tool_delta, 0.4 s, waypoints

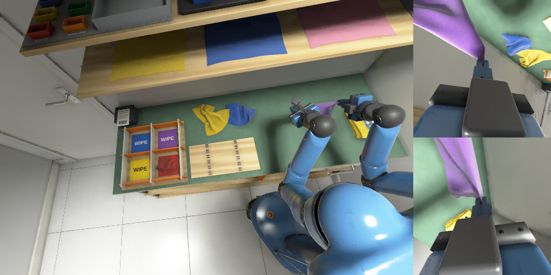R 505 757 451, -8 71 70, -8 -70 71, 3. L 300 754 428, -7 70 71, -87 30 -39, 2. Base. Camera 1044, -10 92 38, 99 11 0

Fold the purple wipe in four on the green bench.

R500500500500500500497 L500500500500500500498 B500500500
